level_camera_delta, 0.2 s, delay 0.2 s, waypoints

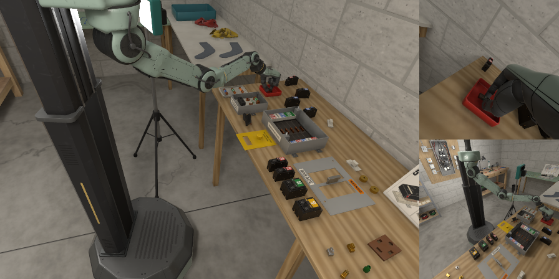R 374 706 1308, 19 98 7, 91 -20 36, 1, tips 20 41 149, 22 68 150, 8 54 76, -13 51 67. Base. Camera 735, 3 65 76, 100 -4 0

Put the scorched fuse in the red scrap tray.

R501504499500500500499t502515495i502486495m500500500r500499501 B500500500
